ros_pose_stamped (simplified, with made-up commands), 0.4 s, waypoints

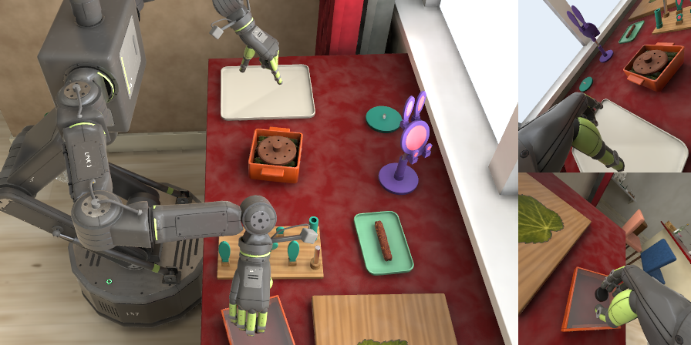R 443 -591 64, 0 -1 -100, -7 -100 1, 34, tips 15 29 123, 21 77 125, 4 79 125, -13 73 122, -28 76 109. L 422 98 115, 0 0 -100, -92 40 0, 70, tips 15 12 123, 15 -102 125, 6 -44 74, -10 -40 66, -21 -39 60. Base. Camera 467 -1131 1142, -3 65 -76, 100 4 0
right_pose: {position: {x: 0.4431, y: -0.5909, z: 0.0637}, orientation: {x: 0.999, y: -0.036, z: 0.002, w: 0.003}}
right_gripper: {position: 0.0338}
right_thumb: {thumb_x: 0.0152, thumb_y: 0.0294, thumb_z: 0.1232}
right_index: {index_x: 0.0212, index_y: 0.0771, index_z: 0.1250}
right_middle: {middle_x: 0.0035, middle_y: 0.0793, middle_z: 0.1248}
right_ring: {ring_x: -0.0125, ring_y: 0.0735, ring_z: 0.1220}
right_little: {little_x: -0.0277, little_y: 0.0755, little_z: 0.1091}
left_pose: {position: {x: 0.4221, y: 0.0985, z: 0.1150}, orientation: {x: 0.547, y: -0.837, z: 0.000, w: 0.001}}
left_gripper: {position: 0.0703}
left_thumb: {thumb_x: 0.0147, thumb_y: 0.0123, thumb_z: 0.1230}
left_index: {index_x: 0.0151, index_y: -0.1021, index_z: 0.1249}
left_middle: {middle_x: 0.0060, middle_y: -0.0438, middle_z: 0.0740}
left_ring: {ring_x: -0.0097, ring_y: -0.0400, ring_z: 0.0660}
left_little: {little_x: -0.0213, little_y: -0.0391, little_z: 0.0598}
base: {forward: 0.0000, left: 0.0000, turn_left: 0.000}

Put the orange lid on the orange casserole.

right_pose: {position: {x: 0.4401, y: -0.6061, z: 0.0786}, orientation: {x: 0.999, y: -0.034, z: 0.000, w: -0.018}}
right_gripper: {position: 0.0446}
right_thumb: {thumb_x: 0.0152, thumb_y: 0.0174, thumb_z: 0.1242}
right_index: {index_x: 0.0213, index_y: 0.0758, index_z: 0.1247}
right_middle: {middle_x: 0.0037, middle_y: 0.0777, middle_z: 0.1246}
right_ring: {ring_x: -0.0125, ring_y: 0.0775, ring_z: 0.1220}
right_little: {little_x: -0.0277, little_y: 0.0795, little_z: 0.1091}
left_pose: {position: {x: 0.4221, y: 0.0987, z: 0.1152}, orientation: {x: 0.547, y: -0.837, z: 0.000, w: 0.001}}
left_gripper: {position: 0.0694}
left_thumb: {thumb_x: 0.0149, thumb_y: 0.0117, thumb_z: 0.1233}
left_index: {index_x: 0.0150, index_y: -0.1055, index_z: 0.1235}
left_middle: {middle_x: 0.0060, middle_y: -0.0439, middle_z: 0.0735}
left_ring: {ring_x: -0.0097, ring_y: -0.0400, ring_z: 0.0662}
left_little: {little_x: -0.0207, little_y: -0.0389, little_z: 0.0594}
base: {forward: 0.0001, left: 0.0001, turn_left: 0.000}
